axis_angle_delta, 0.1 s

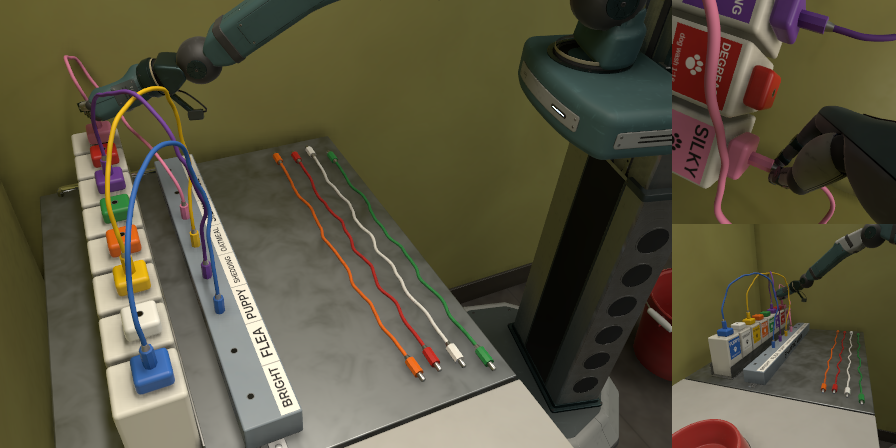R 909 -135 211, 61 -66 -45, 74 67 2, 0, tips 12 38 124, 17 51 126, 7 45 63. Base. Camera 636 862 726, -13 -76 -64, -99 16 1

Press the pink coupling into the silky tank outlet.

position: -0.1 0.0 -2.6; rotation: 0.20 0.97 -0.13 1.4; thumb: 0.5 2.8 -1.2; index: 0.6 -2.8 -1.4; middle: 0.0 0.0 0.0
base: 0.0 0.0 0.0
